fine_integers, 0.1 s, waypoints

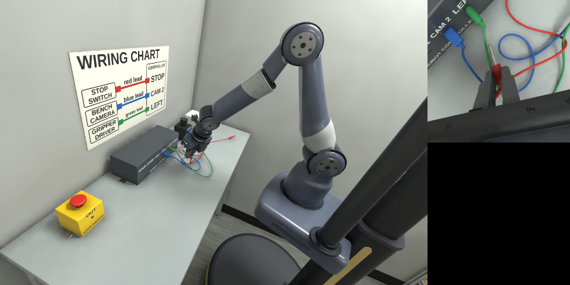R 495 171 80, 34 -5 -94, -14 -99 1, 12. Base. Camera 62 679 576, 46 -72 -53, -76 -62 18
49490,17067,7972,30568,-2104,5403,1157,0,0,0

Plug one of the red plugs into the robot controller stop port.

49688,25102,6720,31061,2689,5440,0,5,-6,-1
